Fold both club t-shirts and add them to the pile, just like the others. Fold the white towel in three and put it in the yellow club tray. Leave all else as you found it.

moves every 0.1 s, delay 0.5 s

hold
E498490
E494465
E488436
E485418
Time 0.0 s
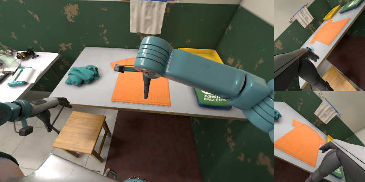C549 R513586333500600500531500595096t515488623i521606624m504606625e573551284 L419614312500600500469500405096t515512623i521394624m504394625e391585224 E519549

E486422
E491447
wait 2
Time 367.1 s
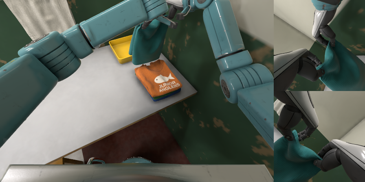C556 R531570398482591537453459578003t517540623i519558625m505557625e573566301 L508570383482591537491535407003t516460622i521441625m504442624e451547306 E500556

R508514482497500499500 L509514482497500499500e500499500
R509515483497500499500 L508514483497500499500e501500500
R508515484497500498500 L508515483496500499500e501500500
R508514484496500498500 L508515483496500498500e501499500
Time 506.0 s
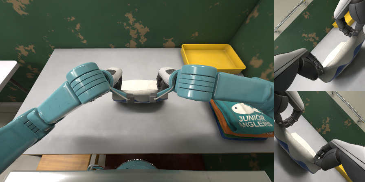C555 R525596317500600506490494599000t516543623i523555625m504553624e599569288 L482597317500600506490506401000t516458622i518446624m504448623e421591278 E500556

hold
hold
hold
R500503499 L500503498
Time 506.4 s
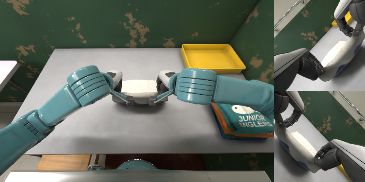C555 R525598315500600505490495599000t516543623i523555625m504553624e599570287 L482598316500600505490505401000t516458622i518446624m504448623e420592277 E500556

R500506496501500500500 L500506496501500500500
R500511493502500500500 L500511493502500500500
R500515491502500500500 L500515490502500500500
R499517491503500500500e502507494 L499517490503500500500
R499518493503500500500 L500517493503501499500
R499513496503500500500 L500513496503501499500
R500507499503500500500 L500507499503500500500
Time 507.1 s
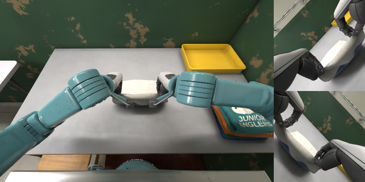C556 R525599315500600506490494599000t516543623i523555625m504553624e599570287 L482600314500600506490506401000t516458622i518446624m504448623e420592276 E500556

R500501505501500500500 L500501505501500500500
R500497512499500500500 L500497512499500500500
R500494519498500501500 L500494519498500500500
R500494522497500501500 L500493523498500500500
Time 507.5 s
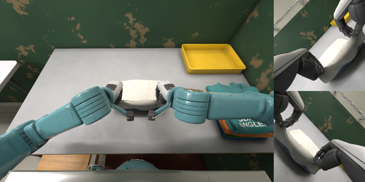C555 R525607311500600510490490599000t516543623i523555625m504553624e600574284 L482607311500600510489510401000t516458622i518446624m504448623e416595270 E500556

R500496523497500500500 L500496522497500500500
R500499521497500500500 L500499521497500500500e502492511
R500501520497500500500 L499502520497500500500e501493510
R500503520497500500500 L499503520497500500500
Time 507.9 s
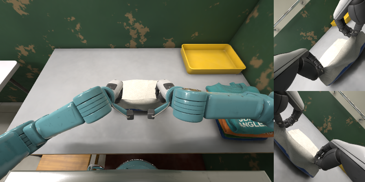C555 R525607315500599510490490599000t516543623i523555625m504553624e600574284 L482607314500599510489510401000t516458622i518446624m504448623e415595270 E500556

R500505520497500500500 L500505520496500499500
R500506519496500500500e497495505 L501506520496500499500
R500507518496500500500 L501507518497500500500
R500507518497500500500 L500507517497500500500
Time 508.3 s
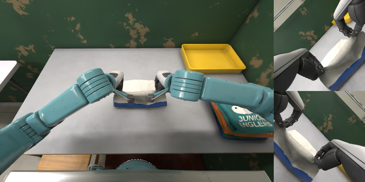C555 R525606324500600506490495599000t516543623i523555625m504553624e599571286 L482606324500600506489506401000t516458622i518446624m504448623e417592275 E500556

R500508516497500500500 L499508516496500500500
R500509515496500501500 L500509515496500500500
R500512514496500501500i496483493 L500511514496500500500
R501513514496500500500 L500513514496500500500
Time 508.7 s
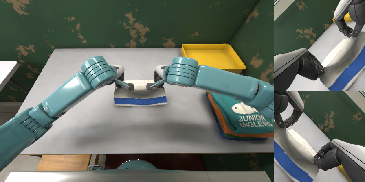C555 R525608332500600500490500599000t516543623i523555625m504553624e598570288 L482608332501600500489500401000t516458622i518446624m504448623e419590278 E500556

R500515512496500500500 L500515513496500500500
R500515512496500500500i501482492 L500516512497500500500
R500515509497500500500 L500515509497500500500
R500513507498500500500t503522490 L500513507497500500500
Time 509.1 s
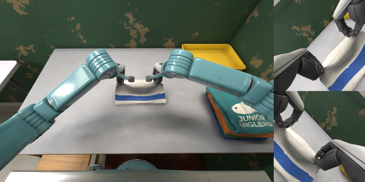C555 R525612339500600494490506599000t516543623i523555625m504553624e596569290 L482612338500600494489494401000t516458622i518445624m504448623e421589281 E500556

R501510505498500500500 L500509505
R500506503 L500505503499500500500
hold
Ri497482492m501493497
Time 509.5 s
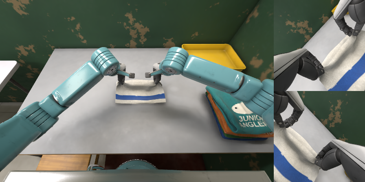C556 R525618344500599488490512599000t515543623i520556626m504553624e592570291 L482618344500599488489488401000t516458622i518445624m504448623e423588282 E500556

hold
hold
hold
hold
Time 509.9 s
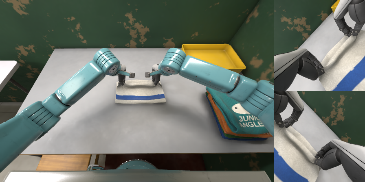C556 R525622346500599485490515598000t516544623i523555625m504553624e591571291 L482622345500599485489485402000t516458622i518445624m504448623e425588282 E500556

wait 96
R500501503 L500501503
R500502505 L500502505
R500503507 L500503507
R500503508499500500500 L500503508
R500502507 L500503507
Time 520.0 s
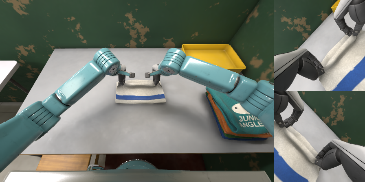C555 R525622346500599486490514598000t515544623i518556625m504553624e591571291 L482622345500599485489485402000t516458622i518445624m504448623e425588283 E500556

R500502506 L500503506t502479491
Rt503513494i502488495m500497498 Lt501487495i502510496m500500499
Rt501497499i502500498m500506500 Lt500502500i502498500m500492502
Rt500486502i502508500m500511501 Lt499513502i502490501m500488502
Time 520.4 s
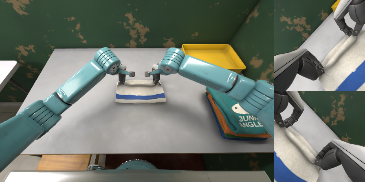C555 R525623348500599485490515598000t515544623i518556625m504553624e590571291 L482623348500599485489485402000t516458622i518445624m504448623e426588283 E500556

Rt500483502i501510500m500512501 Lt499516502i501489500m500488502
Rt500485502 Lt499514502m500493501
Rt500494500i500504500 Lt500506500i500496500
Rt500499500m500501500 Lt500501500
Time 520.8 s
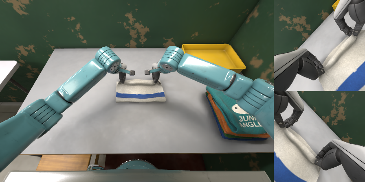C556 R525623350500599484490515598000t515543623i520556626m504554624e588571292 L482623350500599485489485402000t516458622i520445625m504446623e427587284 E500556

Li500501500
Li500501500
hold
hold
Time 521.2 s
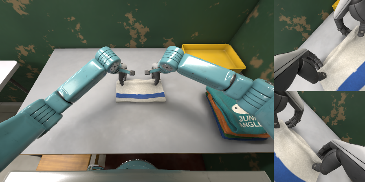C555 R525623350500599485490515598023t515528624i521566625m504566625e588571292 L482623350500599485489485402023t515472624i521434625m504434625e427587284 E500556

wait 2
L500500501501499500500
R500500502502500500500 L500500502502499500500
R500501504504500500500 L500501503503500500500
R500502506506500500500e502499499 L500502505506500500500
R500502508508500500500 L500502508508500500500
R500501509509500500500 L499501509509500500500
R500502509508500500500 L499501510509500500500
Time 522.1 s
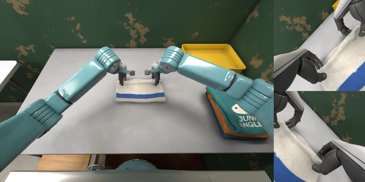C555 R525623350500599485490515598024t515528624i521566625m504566625e588571292 L482623350500599486490486401023t515472624i521434625m504434625e427587284 E500556

R500501510507500500500 L500501510508500500500
R500501510507500500500 L500501511506500500500
R500500511507500500500 L500501511506500500500
R499500511506500500500 L500500511506500500500
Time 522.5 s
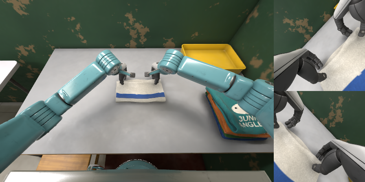C555 R525624353500600493490507599024t515528624i521566625m504566625e589572292 L482624352500600494490494401023t515472624i521434625m504434625e426588283 E500556

R500500511504500500500 L500500511505500500500
R500500512503500500500 L500499512504500500500
R500498512503500500500 L500498512503500500500
R500498511503500500500 L500498511502500500500
